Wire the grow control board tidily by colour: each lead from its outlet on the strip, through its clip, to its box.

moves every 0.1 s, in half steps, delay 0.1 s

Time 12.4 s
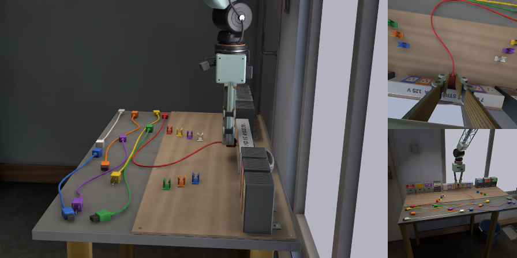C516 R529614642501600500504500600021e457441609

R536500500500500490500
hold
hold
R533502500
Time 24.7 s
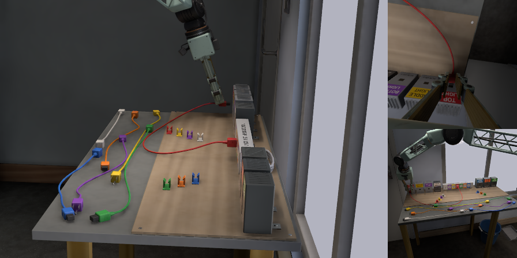C516 R526613767534594499504500600021e434490678

R511500499
R522500497500500497500
R530502498
R526500500
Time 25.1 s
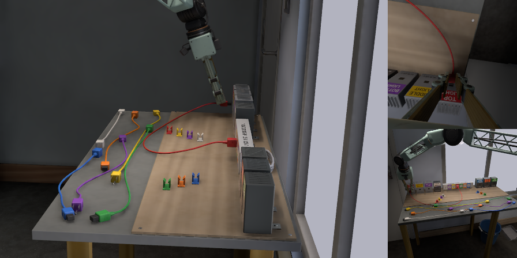C516 R528613767534594498504500600021e434492678

R518500499501500496500
hold
hold
R516502500501500496500
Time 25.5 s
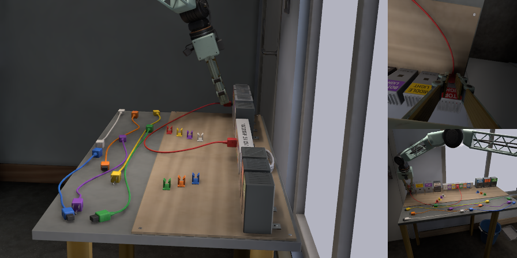C516 R531613767535594499504500600021e436495678

R527502498501500493500
R534504499499500492500
R538504500499500492500
R533504500
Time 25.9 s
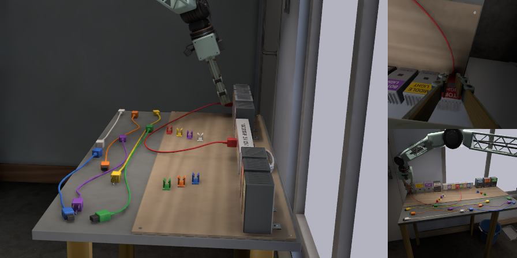C516 R532613767535594498504501600021e436498678

hold
R530504501
R528504500
R521502499502498497500
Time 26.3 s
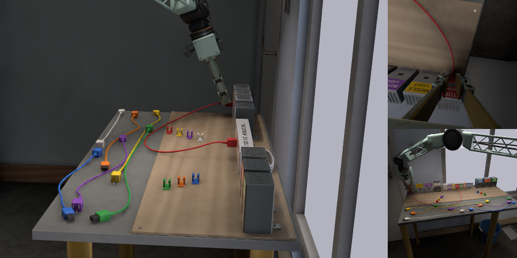C516 R532613767536593497505501600021e436498679

R511502499503498500500
R503500500503498502500
R497500498502498504500
R498500496
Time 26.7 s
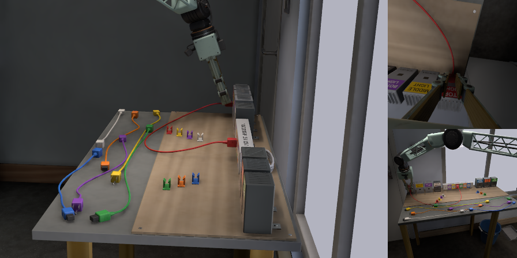C516 R532613767535594498505500600021e436497678

hold
hold
R498500496500500503510
hold
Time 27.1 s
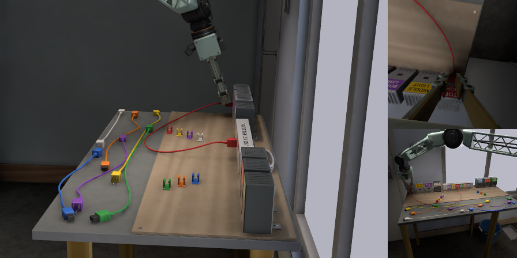C516 R532613767535594499504500600021e436496678

R497500498
hold
hold
hold
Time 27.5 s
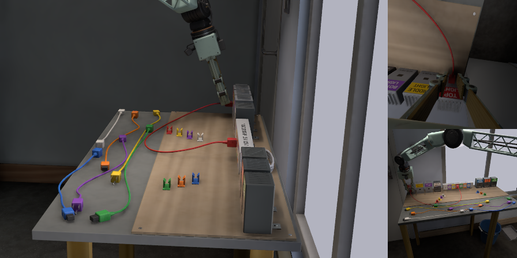C516 R532613767534594499504500600031e436495677

hold
hold
R490476500499500502500
R477456497499498504505
R461448485501486508500
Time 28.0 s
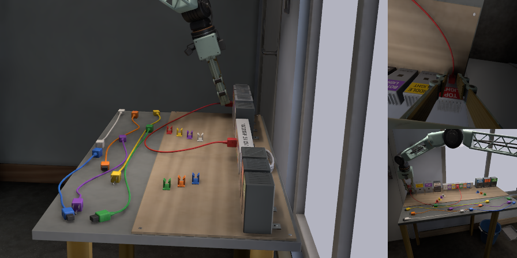C516 R531612766533594499504500600031e436494677

R449468467499476512500
R445488454499468512500
R444498451497464510500
R446506449497462510500
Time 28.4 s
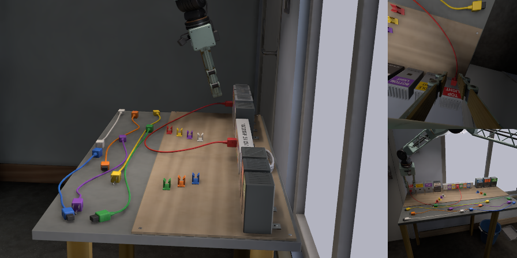C516 R522604761529596503489500599036e434473673

R447508451496462512500
R447508451496462512500
R447508451496462512500
R447510451494464511500
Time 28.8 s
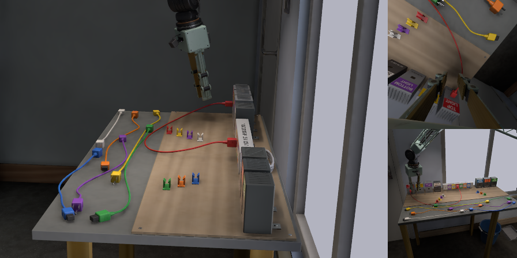C516 R511606751522597509463500593036e432457667

R449508449494464511500
R449510449493462509500
R449508449493462509500
R448510453493462509500
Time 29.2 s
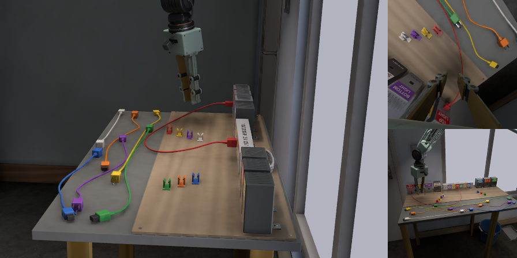C516 R500607741515598511439500580036e431447662

R447510451493464509500
R447508451491462508500
R449506452491462508500
R449510452489462507500
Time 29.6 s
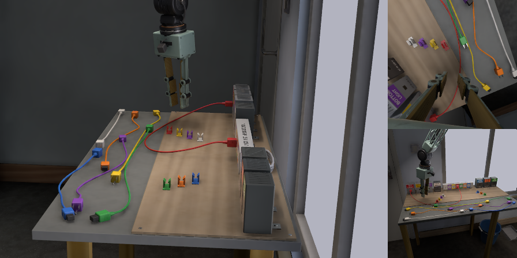C516 R489609731509599511420501561036e430440658

R447510451491462505500
R446512452491462505500
R449514452491464505500
R452522454491464505500
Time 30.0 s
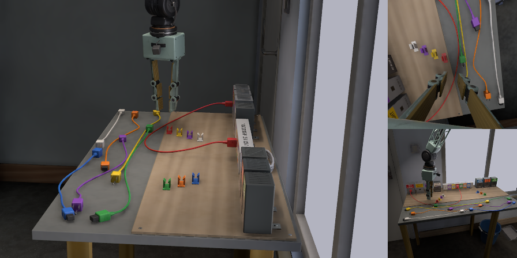C516 R478611721504600507407501537036e428436656

R454526456489464504500
R460524463490468503500
R470520474493476502500
R482510484496488502500
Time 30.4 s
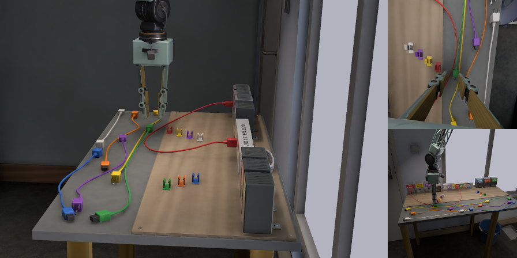C516 R469616712501600502401501512036e426434657

hold
hold
R500500500499500502500
hold
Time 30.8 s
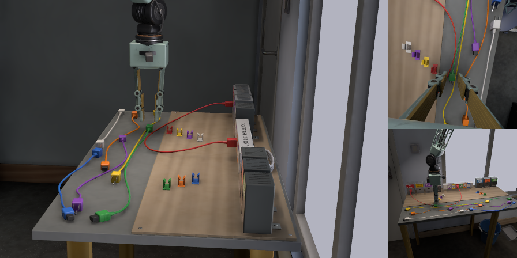C516 R467617710501600501400501507036e425434657

hold
R500518500500502500500
R500536500
R500544500500502500500
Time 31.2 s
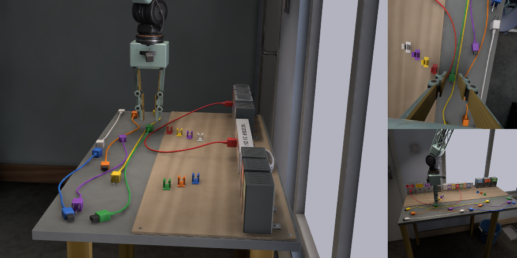C516 R467618710500600500400500507036e426435658

R500534500
R500518500
R500508500500500500500
hold
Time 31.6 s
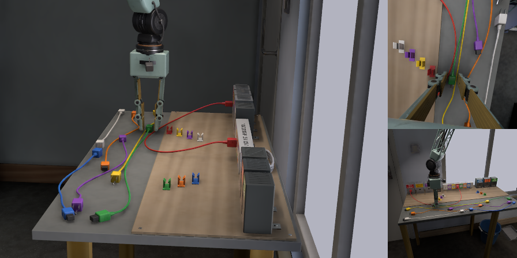C516 R467625710500600500400500508036e428440660

R500500500500500500463
R500500500
hold
hold
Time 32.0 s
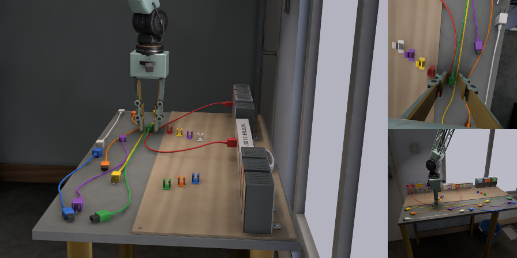C516 R467625710500600500400500508032e428441660

hold
hold
hold
hold
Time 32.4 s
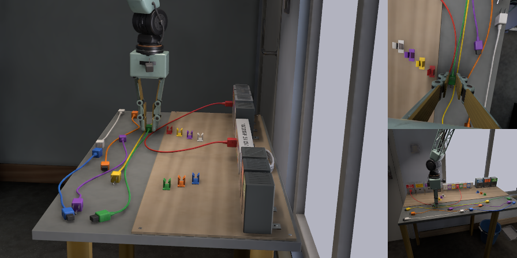C516 R466625710500600500400500508021e428441660

hold
hold
R503472500500502500500
R508444496500506500500
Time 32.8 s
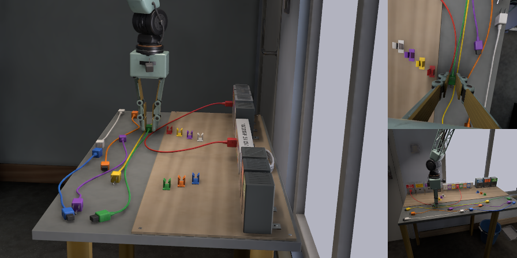C516 R466625710500600500400500508021e428441660

R526426483500518500500
R549432470499530502500
R562442460499538502500
R563446458499540502500
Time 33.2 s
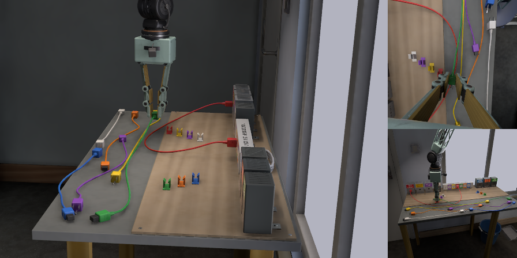C516 R473611706500600500403500523021e427432654

R562456454498540499500
R558466449498540499500
R550478440498540499500
R545488431498540499500
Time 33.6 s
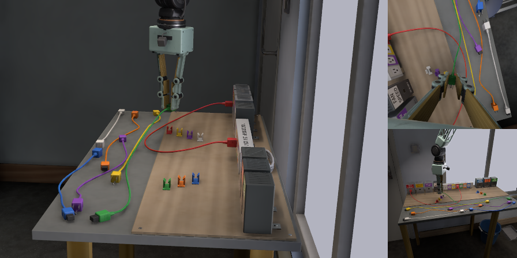C516 R485602696500600501414500550021e433426644

R541496423498540499500
R537504417498540499500
R534508415497540500500
R533508416497540500500
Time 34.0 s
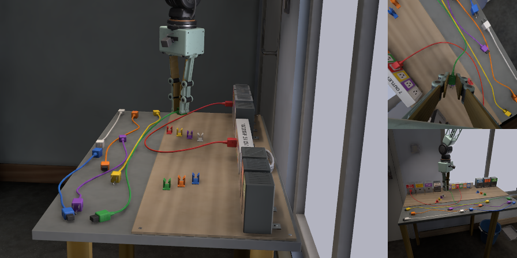C516 R494602680500600501432499573021e439423634

R533506416497540500500
R534506415498540499500
R534506415498540499500
R536508416498540499500
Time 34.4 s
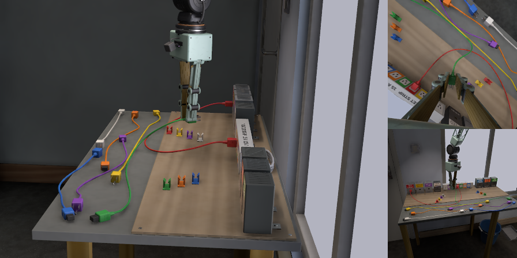C516 R500604663500600501456499590021e445422625

R534508415497538500500
R534508415497540500500
R534506415497540500500
R536510419498538499500
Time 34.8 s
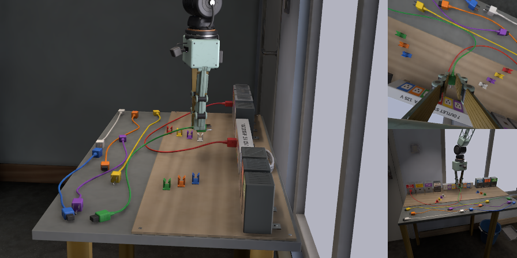C516 R507605645500600501483499599021e452421614

R545522431498532499500
R553534450498524499500
R552542473497512500500
R543538491
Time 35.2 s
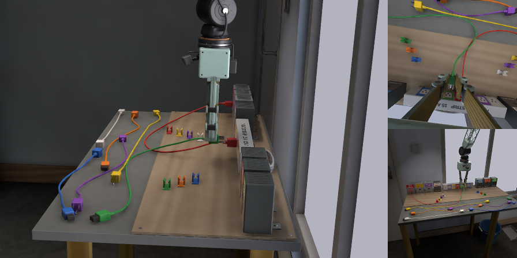C516 R517610632499600501504499600021e459424605

R526522500
R509508502
hold
hold
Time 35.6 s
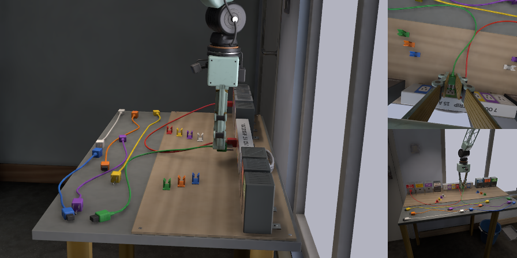C516 R521614632499600500504500600021e464431605

R506496499499500504500
R510492500499500507500
R518492499
R523496500500500503500
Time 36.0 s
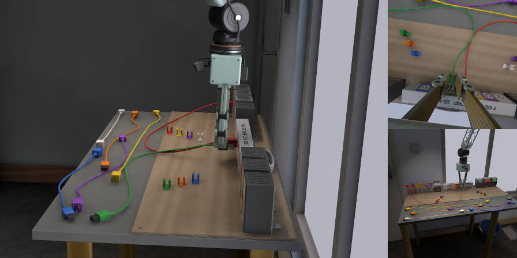C516 R523613632497600500504500600021e464431605

R526498500
R527502501501500496500
R527504501
hold
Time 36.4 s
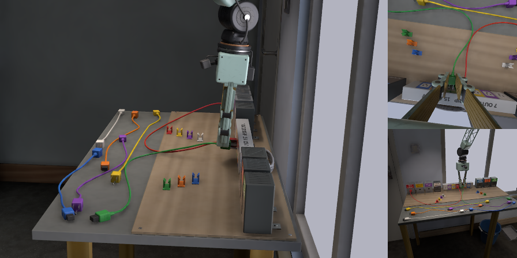C516 R524612632494600500504501600021e466433604

hold
R513502503502500494500
R499504502
R486504502499500492500
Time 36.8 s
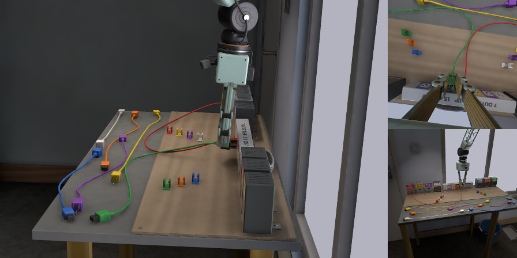C516 R524612631494600501504499600021e466433603

R479502501498500499500
R483500502
hold
hold
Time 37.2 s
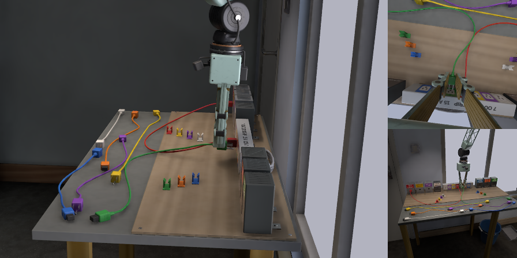C516 R521613632496600500504500600021e464430604

hold
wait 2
R506504499500500497500
R511506499499500492500
R518506499499500492500
